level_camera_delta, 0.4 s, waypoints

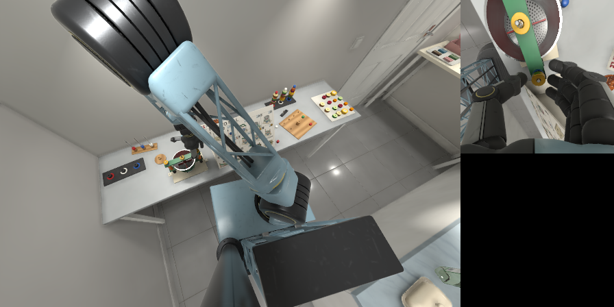R -199 802 428, 1 100 0, -8 0 100, 38, tips 0 -31 176, 30 29 178, 0 30 178, -30 29 178. Base. Camera 983, 0 89 45, 100 0 0

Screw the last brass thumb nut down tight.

R502500501499393500499t500500500i500500500m500500500r500500500 B500500500
